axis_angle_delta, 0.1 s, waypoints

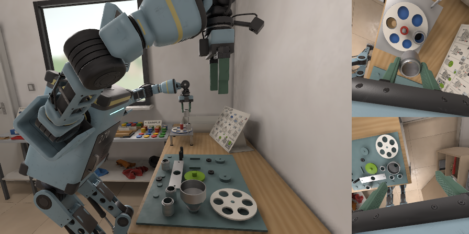R 569 -348 494, 0 0 -100, 0 -100 0, 110. L 493 582 268, 0 -1 -100, 99 16 0, 45. Base. Camera 486 -794 517, -6 98 -21, 100 5 -4

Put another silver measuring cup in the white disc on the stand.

right position: 0.0 -0.1 0.0; rotation: 0.34 0.90 -0.27 0.2
left position: -0.2 5.0 -2.0; rotation: 0.96 0.15 0.22 0.6; gripper: 3.5
base: 0.0 0.0 0.0
